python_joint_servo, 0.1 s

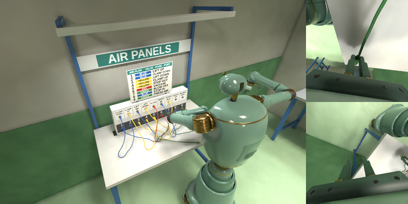R joints 94 105 -76 115 137 -110 6, 323 -498 277, 15 14 -98, -64 77 1, 31. L joints 71 13 -95 114 84 -77 24, 288 -96 87, -9 -43 -90, 98 -18 -1, 13. Torso joints 339. Base. Camera -477 803 1079, 76 -33 -55, -42 -90 -4
right.servo_j([1.635, 1.837, -1.320, 2.012, 2.396, -1.913, 0.113])
right.gripper.move(0.031)
left.servo_j([1.242, 0.220, -1.654, 1.990, 1.470, -1.337, 0.418])
left.gripper.move(0.013)
torso.move(0.339)
base.move(0.000, 0.000, 0.000)

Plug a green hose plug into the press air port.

left.servo_j([1.329, 0.228, -1.602, 1.994, 1.487, -1.389, 0.674])
left.gripper.move(0.000)
